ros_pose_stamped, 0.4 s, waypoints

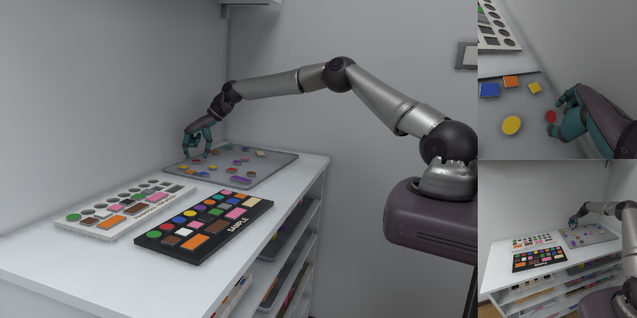R 778 -31 37, 0 0 -100, 78 63 0, 24, tips 15 20 124, 16 74 126, 6 43 74, -10 40 66, -21 40 59. Base. Camera 36 931 362, 50 -83 -27, -85 -53 5
pose: {position: {x: 0.7782, y: -0.0312, z: 0.0365}, orientation: {x: -0.433, y: -0.902, z: -0.002, w: 0.001}}
gripper: {position: 0.0244}
thumb: {thumb_x: 0.0155, thumb_y: 0.0196, thumb_z: 0.1241}
index: {index_x: 0.0155, index_y: 0.0744, index_z: 0.1255}
middle: {middle_x: 0.0060, middle_y: 0.0434, middle_z: 0.0742}
ring: {ring_x: -0.0101, ring_y: 0.0404, ring_z: 0.0659}
little: {little_x: -0.0211, little_y: 0.0396, little_z: 0.0591}
base: {forward: 0.0000, left: 0.0000, turn_left: 0.000}

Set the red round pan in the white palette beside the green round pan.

pose: {position: {x: 0.7781, y: -0.0311, z: 0.0194}, orientation: {x: -0.433, y: -0.902, z: -0.001, w: 0.001}}
gripper: {position: 0.0180}
thumb: {thumb_x: 0.0145, thumb_y: 0.0236, thumb_z: 0.1241}
index: {index_x: 0.0145, index_y: 0.0694, index_z: 0.1255}
middle: {middle_x: 0.0061, middle_y: 0.0439, middle_z: 0.0741}
ring: {ring_x: -0.0101, ring_y: 0.0404, ring_z: 0.0655}
little: {little_x: -0.0215, little_y: 0.0396, little_z: 0.0585}
base: {forward: 0.0000, left: -0.0001, turn_left: 0.000}
